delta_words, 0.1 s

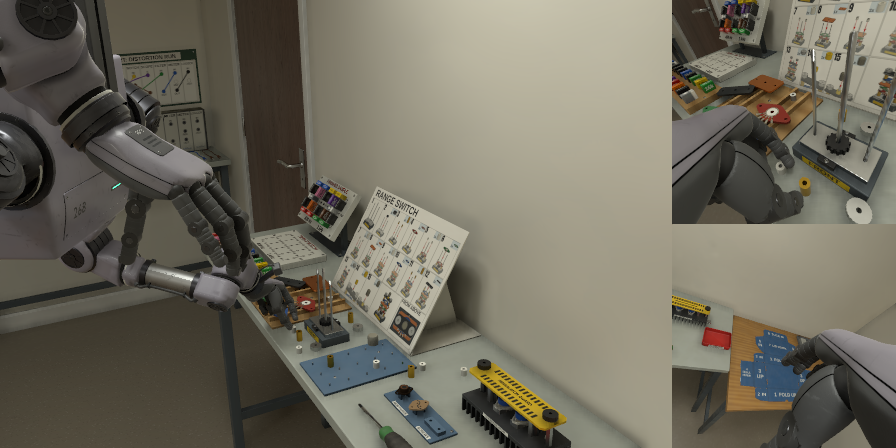R -163 237 599, 0 100 0, 99 0 -11, 96, tips 15 -12 123, 26 105 124, 5 106 125, -16 106 122, -40 102 103. L -136 704 1334, 41 91 -9, -9 -6 -99, 14, tips 15 -26 124, 22 -66 126, 5 -44 74, -11 -40 66, -27 -38 60. Base. Camera 752, -1 33 94, 100 4 0

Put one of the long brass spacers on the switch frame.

R right 0 L right 3 down 5t500500500i500500499m500500500r500500500l500500500
